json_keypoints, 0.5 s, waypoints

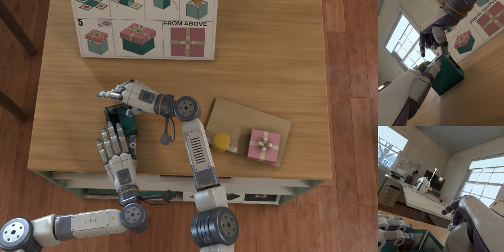R 745 73 813, 6 74 -67, 31 62 72, 57, tips 15 -2 124, 15 95 126, 6 44 74, -10 40 66, -21 39 60. L 627 52 717, 61 25 -75, -71 -23 -66, 29, tips 56 -104 74, 27 -143 97, 5 -153 102, -17 -145 97, -40 -122 87. Base. Camera 330 -146 2023, 28 0 -96, 2 -100 1
{"right": {"points": [737.2, -16.5, 892.5, 732.7, 48.9, 785.0, 756.8, 96.4, 840.1], "thumb": [14.7, -2.2, 123.9], "index": [14.9, 95.4, 125.5], "middle": [6.1, 43.5, 74.3], "ring": [-9.9, 40.5, 66.2], "little": [-21.4, 39.2, 59.8]}, "left": {"points": [553.4, 21.3, 806.5, 609.3, 46.1, 700.4, 644.6, 57.4, 733.1], "thumb": [55.8, -103.9, 74.4], "index": [26.7, -143.3, 96.6], "middle": [4.6, -153.2, 101.5], "ring": [-17.4, -145.2, 97.2], "little": [-39.6, -122.1, 86.5]}, "base": [0.0, 0.0, 0.000]}

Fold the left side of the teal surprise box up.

{"right": {"points": [731.4, 12.1, 863.4, 727.2, 77.6, 756.0, 751.2, 124.6, 810.6], "thumb": [15.1, -1.6, 124.4], "index": [14.9, 95.5, 125.5], "middle": [6.1, 43.5, 74.4], "ring": [-10.0, 40.6, 65.7], "little": [-21.1, 39.2, 59.8]}, "left": {"points": [557.1, 21.9, 799.7, 615.3, 48.9, 696.8, 640.7, 56.7, 719.1], "thumb": [55.8, -103.8, 74.5], "index": [26.8, -132.9, 106.9], "middle": [4.4, -153.5, 101.1], "little": [-40.5, -123.8, 83.9]}, "base": [0.0, 0.1, 0.000]}
